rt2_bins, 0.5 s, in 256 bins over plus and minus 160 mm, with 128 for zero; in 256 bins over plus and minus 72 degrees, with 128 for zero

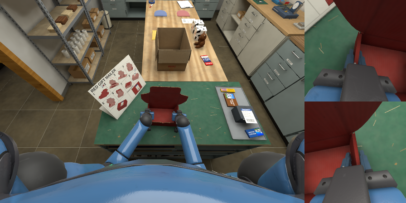R 498 -185 34, 65 -4 -75, -6 -100 0, 30. L 512 34 32, 66 -4 -75, -4 -100 1, 13. Base. Head 0 58. Camera 94 5 850, 53 0 -85, 0 -100 0

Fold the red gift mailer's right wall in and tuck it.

0 129 128 127 128 127 128 205 128 128 128 128 128 128 255 128 128 128 128 128
